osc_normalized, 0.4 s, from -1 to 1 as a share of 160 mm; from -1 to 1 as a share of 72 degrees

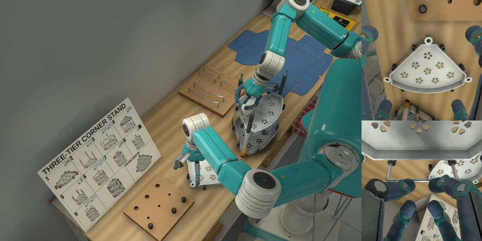R 388 41 228, 30 20 -93, 18 95 26, 25, tips 0 -19 123, 20 0 123, 0 19 123, -19 0 123. L 449 355 198, -1 1 -100, 85 52 0, 120, tips 0 67 123, 67 0 124, 0 -66 123, -66 0 123. Camera 204 987 1268, 27 -57 -77, -91 -42 0

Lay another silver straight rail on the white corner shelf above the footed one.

[0.020, -0.024, 0.527, -0.083, 0.124, -0.013, 0.60, 0.000, 0.000, 0.000, 0.000, 0.000, 0.000, 0.000, 0.000, 0.000, 0.000, 0.000, 0.000, 0.000, 0.000, 0.000, 0.000, 0.000, 0.000, -0.90, 0.000, 0.000, 0.000, 0.000, 0.000, 0.000, 0.000, 0.000, 0.000, 0.000, 0.000, 0.000]
